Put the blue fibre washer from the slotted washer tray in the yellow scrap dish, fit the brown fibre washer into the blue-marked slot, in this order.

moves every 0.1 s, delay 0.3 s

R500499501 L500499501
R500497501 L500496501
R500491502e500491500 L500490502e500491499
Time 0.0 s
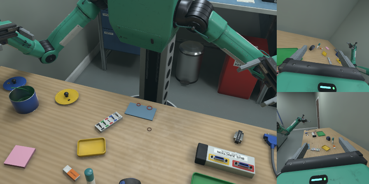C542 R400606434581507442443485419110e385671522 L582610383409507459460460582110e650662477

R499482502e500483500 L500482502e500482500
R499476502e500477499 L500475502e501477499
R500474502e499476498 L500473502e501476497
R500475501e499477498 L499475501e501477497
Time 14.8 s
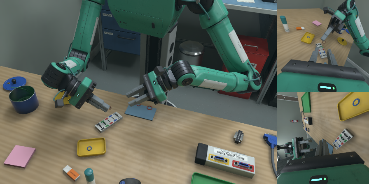C542 R476658406580556479442582496001e429669501 L495651412413547487478487597031e622660452

R502502504487494511500
R501503505487494511500e496500504 L499499502500500500500
R502503505488493511500
R502503505488494511500
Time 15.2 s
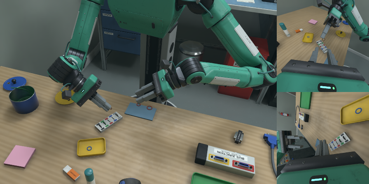C542 R477660408572565475431568475001e426669502 L501649413414550493492500600031e631650448

R502503505487494511500
R502502506487493510500
R502502505487493510500
R502503505488494511500
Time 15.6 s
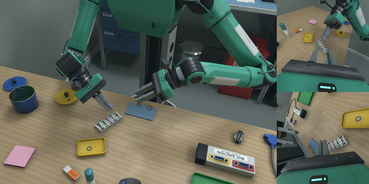C542 R478661409563571469424549457001e423669504 L501649413414550493492500600031e631650449

R502504505488494511500
R502504505487493511500e495502507
R502508505488494510500
R502514505490495509500
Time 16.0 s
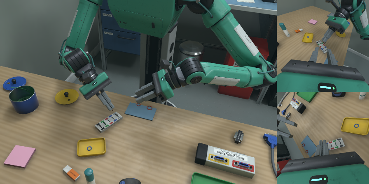C542 R479663411554574461423526442001e419669507 L501649413414550493492500600031e631650449

R501518504493497506500
R500518502
R499512501
R500505501
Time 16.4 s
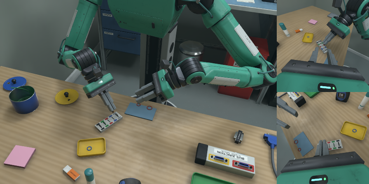C542 R480667412546575452426503433001e417670512 L501649413414550493492500600031e631650449

hold
R500499502
hold
hold
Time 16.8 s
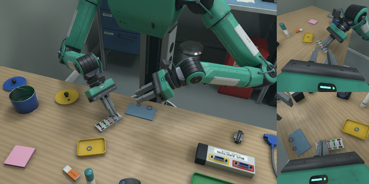C542 R480673412545574451426500432001e417672515 L501649413414550493492500600031e631650448

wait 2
R500500501500499500500
R499502500
R499503500
R499503501
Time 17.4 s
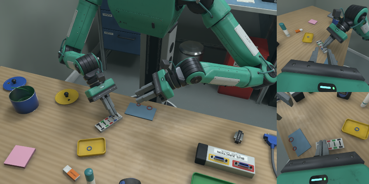C542 R480673413545574451426500432001e417672515 L501649413414550493492500600031e631650448

R499503502
R500502502
R500501501
R500501501
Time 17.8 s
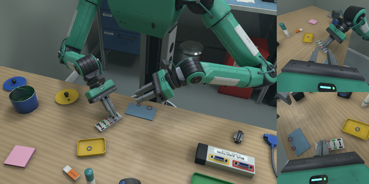C542 R480674412546574452427500432001e417672515 L501649413414550493492500600031e631650448

R499502501
R499503501
R500503501
R500503501
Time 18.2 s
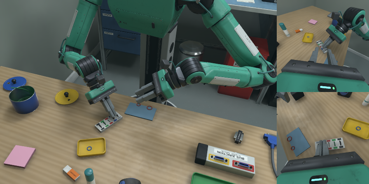C542 R480675412546575452427500432001e417672516 L501649413414550493492500600031e631650449

R500502501
hold
hold
R500500502500500501510
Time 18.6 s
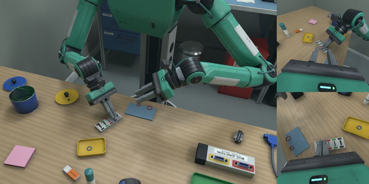C542 R480677412546574451427500432001e417673516 L501649413414550493492500600031e631650449

R500500502500500501508
hold
R499499501
R499495501
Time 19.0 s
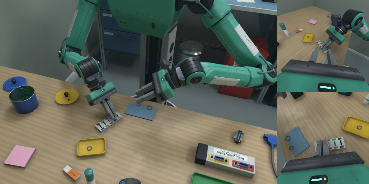C542 R480677412545575451427500432011e417673516 L501649413414550493492500600031e631650449

R500489501
R499483502
R497478503
R495473506500500500513e497495493
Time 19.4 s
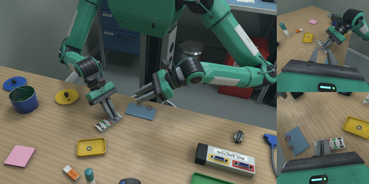C542 R480676412545575452427500432008e417672516 L501649413414550493492500600031e631650448

R492469509
R491466511500500500515
R490465512
R492473510
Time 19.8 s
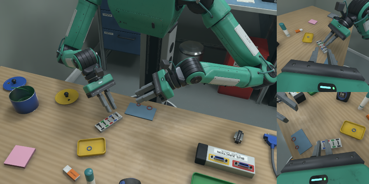C542 R478666414545575451427500432021e415670513 L501649413414550493492500600031e631650449

R496487505
hold
hold
hold
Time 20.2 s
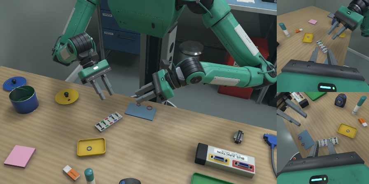C542 R475654418545575451427500432030e411667510 L501649413414550493492500600031e631650449

hold
hold
hold
hold
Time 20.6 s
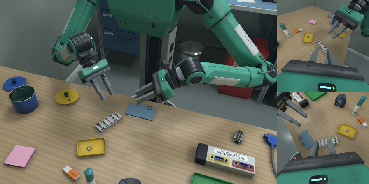C542 R475654418545575452427500432030e411666510 L501649413414550493492500600031e631650449

hold
hold
hold
hold
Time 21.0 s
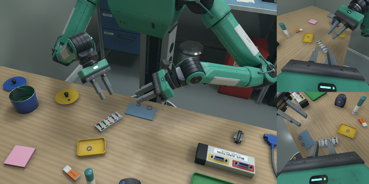C542 R475654418545575452427500432030e411666510 L501649413414550493492500600031e631650449

done
